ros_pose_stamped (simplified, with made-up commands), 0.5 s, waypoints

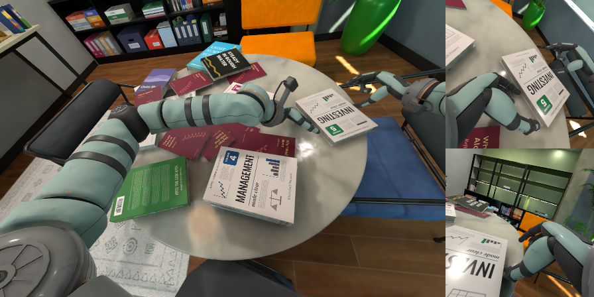R 749 -128 778, 14 63 -76, 84 33 43, 39, tips 11 5 105, 13 76 106, 5 37 63. L 603 -34 779, -6 -92 -39, -83 -17 53, 40, tips 13 -3 104, 11 -74 105, 5 -36 62. Base. Head 24 36. Camera 274 35 1134, 45 32 -83, 37 -92 -16
right_pose: {position: {x: 0.7490, y: -0.1276, z: 0.7783}, orientation: {x: -0.474, y: -0.809, z: -0.330, w: 0.105}}
right_gripper: {position: 0.0386}
right_thumb: {thumb_x: 0.0109, thumb_y: 0.0051, thumb_z: 0.1048}
right_index: {index_x: 0.0129, index_y: 0.0759, index_z: 0.1057}
right_middle: {middle_x: 0.0053, middle_y: 0.0367, middle_z: 0.0628}
left_pose: {position: {x: 0.6033, y: -0.0337, z: 0.7786}, orientation: {x: 0.727, y: -0.410, z: 0.237, w: 0.497}}
left_gripper: {position: 0.0396}
left_thumb: {thumb_x: 0.0130, thumb_y: -0.0028, thumb_z: 0.1042}
left_index: {index_x: 0.0113, index_y: -0.0739, index_z: 0.1050}
left_middle: {middle_x: 0.0054, middle_y: -0.0362, middle_z: 0.0620}
base: {forward: 0.0000, left: 0.0000, turn_left: 0.000}
head: {pan: 0.411, tilt: 0.625}

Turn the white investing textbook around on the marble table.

right_pose: {position: {x: 0.7365, y: -0.1295, z: 0.7768}, orientation: {x: -0.503, y: -0.792, z: -0.334, w: 0.095}}
right_gripper: {position: 0.0429}
right_thumb: {thumb_x: 0.0146, thumb_y: 0.0005, thumb_z: 0.1039}
right_index: {index_x: 0.0128, index_y: 0.0759, index_z: 0.1057}
right_middle: {middle_x: 0.0054, middle_y: 0.0367, middle_z: 0.0629}
left_pose: {position: {x: 0.6136, y: -0.0279, z: 0.7793}, orientation: {x: 0.717, y: -0.426, z: 0.224, w: 0.504}}
left_gripper: {position: 0.0405}
left_thumb: {thumb_x: 0.0136, thumb_y: -0.0027, thumb_z: 0.1040}
left_index: {index_x: 0.0140, index_y: -0.0771, index_z: 0.1050}
left_middle: {middle_x: 0.0053, middle_y: -0.0361, middle_z: 0.0628}
base: {forward: 0.0001, left: 0.0001, turn_left: 0.000}
head: {pan: 0.410, tilt: 0.624}
